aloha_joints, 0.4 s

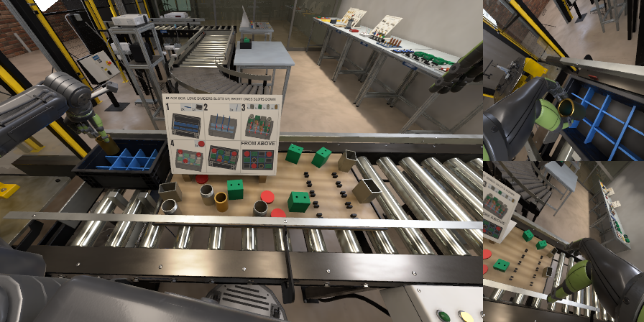R joints 138 64 -90 108 -82 98 -136, 404 -291 436, 0 0 -100, 100 0 0, 96, tips 15 -12 123, 21 106 124, 4 106 125, -13 107 122, -28 104 102. L joints 94 77 -88 85 55 -87 73, 473 600 187, -3 0 -100, -39 -92 1, 37, tips 15 -20 124, 24 -72 125, 6 -74 126, -10 -42 56, -22 -42 51. Torso joints 463. Base. Head 10 47. Camera 102 16 558, 67 12 -73, 17 -98 0
[1.640, 1.350, -1.534, 1.475, 0.959, -1.510, 1.269, 0.39, 0.015, -0.020, 0.124, 0.024, -0.072, 0.125, 0.006, -0.074, 0.126, -0.010, -0.042, 0.056, -0.022, -0.042, 0.051, 2.411, 1.118, -1.576, 1.878, -1.438, 1.705, -2.372, 1.00, 0.015, -0.012, 0.123, 0.021, 0.106, 0.124, 0.004, 0.106, 0.125, -0.013, 0.107, 0.122, -0.028, 0.104, 0.102, 0.463, 0.000, 0.000, 0.000, 0.175, 0.819]

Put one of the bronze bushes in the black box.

[1.636, 1.335, -1.534, 1.445, 0.945, -1.509, 1.273, 0.24, 0.017, -0.051, 0.115, 0.022, -0.058, 0.121, 0.006, -0.058, 0.121, -0.011, -0.043, 0.056, -0.021, -0.041, 0.052, 2.411, 1.119, -1.576, 1.878, -1.438, 1.706, -2.372, 1.00, 0.015, -0.012, 0.123, 0.021, 0.106, 0.124, 0.004, 0.106, 0.125, -0.013, 0.107, 0.122, -0.028, 0.104, 0.102, 0.463, 0.000, 0.000, 0.000, 0.175, 0.819]
